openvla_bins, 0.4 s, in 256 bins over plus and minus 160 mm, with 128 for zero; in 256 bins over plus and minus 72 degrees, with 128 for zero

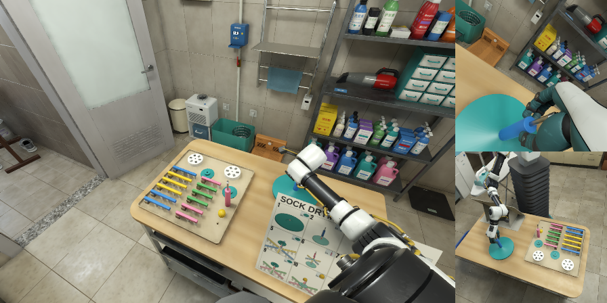R 317 96 866, 0 74 67, 49 -59 65, 18, tips 15 29 125, 24 62 125, 5 63 125, -10 43 56, -22 42 51. Base. Head -30 42. Camera 790, 0 -74 -67

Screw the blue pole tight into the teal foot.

129 128 128 127 93 97 67 125 118 130 128 135 129 128 133 129 128 128 128 128 128 128 128 128 128 128 128
